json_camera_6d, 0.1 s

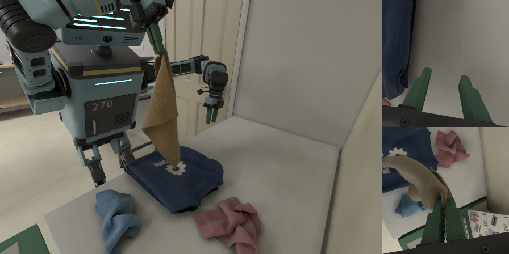R -91 -223 511, 29 95 15, 70 -10 -71, 5. L 102 -32 909, -13 93 34, 65 -17 74, 39. Base. Camera 1353, 4 -90 -43
{"right": {"position": [-0.091, -0.223, 0.511], "rotation": [0.655, -0.311, 0.689, 0.698, -0.099, -0.709], "gripper": 0.005}, "left": {"position": [0.102, -0.032, 0.909], "rotation": [-0.751, -0.316, 0.580, 0.647, -0.174, 0.743], "gripper": 0.039}, "base": [0.000, 0.000, 0.000]}

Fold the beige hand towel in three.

{"right": {"position": [-0.091, -0.223, 0.511], "rotation": [0.654, -0.312, 0.690, 0.699, -0.100, -0.708], "gripper": 0.000}, "left": {"position": [0.102, -0.032, 0.909], "rotation": [-0.751, -0.316, 0.580, 0.647, -0.174, 0.743], "gripper": 0.039}, "base": [0.000, 0.000, 0.000]}
